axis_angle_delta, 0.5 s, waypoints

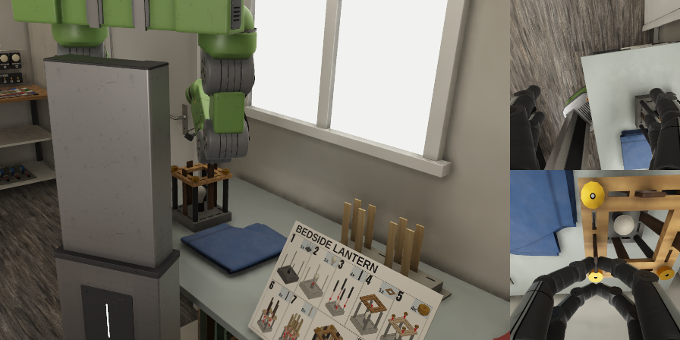R 529 5 253, 22 -13 -97, 54 84 1, 0, tips 18 -6 146, 18 9 146, -18 6 145, -18 -4 145. L 470 423 341, 0 -1 -100, 75 -66 0, 126, tips 18 74 147, 18 -74 147, -18 -74 147, -18 74 147. Base. Camera -1037 -604 826, 90 26 -34, 29 -95 4

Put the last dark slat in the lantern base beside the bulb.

right position: -0.1 0.0 -3.2; rotation: 0.63 -0.58 0.52 0.2; thumb: 0.0 2.4 -1.6; index: 0.0 -3.7 -2.5; middle: 0.0 -3.3 -2.3; ring: 0.0 3.3 -2.4
left position: 0.0 0.0 0.0
base: 0.0 0.0 0.0
